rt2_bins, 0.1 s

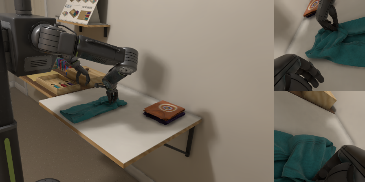R 496 -48 819, 0 0 -100, 75 66 0, 0, tips 11 34 105, 15 42 105, 4 42 105, -11 39 103, -23 40 91. L 436 164 889, -8 7 -99, -74 67 10, 34, tips 13 -16 104, 18 -62 105, 3 -63 105, -10 -63 102, -23 -64 92. Base. Camera -336 -1041 1385, 69 64 -35, 70 -71 7

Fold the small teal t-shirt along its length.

0 128 128 128 128 129 129 255 128 128 128 128 128 128 128 128 128 128 128 128 128 128 128 128 128 128 128 128 128 147 128 128 128 128 128 128 128 128 128 128 128 128 128 128 128 128 128 128
